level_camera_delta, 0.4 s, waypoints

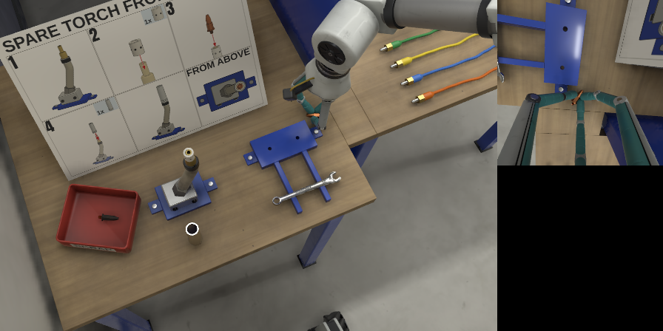R 142 967 496, -3 100 7, -1 -7 100, 6, tips 0 -13 199, 5 4 199, -7 5 199. Camera 980, 1 93 37, 100 -1 0

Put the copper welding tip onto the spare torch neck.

R508498498499484498494t500507498i500495499m503493498
